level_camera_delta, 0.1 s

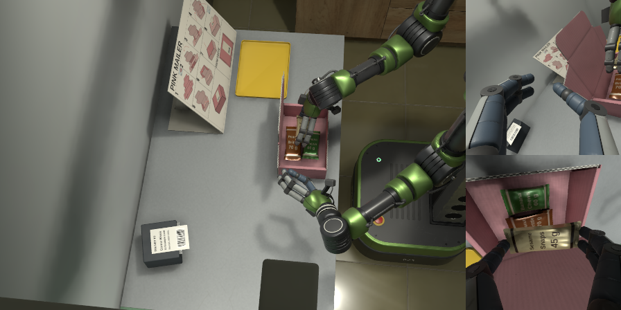R 119 1710 881, -28 93 -26, -9 -29 -95, 108, tips 0 -63 145, 12 62 146, -12 62 146. L 65 1584 668, -68 2 73, 53 71 47, 29, tips 0 24 145, 12 -23 147, -12 -22 146. Base. Camera 1831, -5 91 42, 100 6 0

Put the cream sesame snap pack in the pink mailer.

R499526500507499495485t500518502i500484502m500485502 L500500499500500500501t500500500i500500500m500500500 B500500500
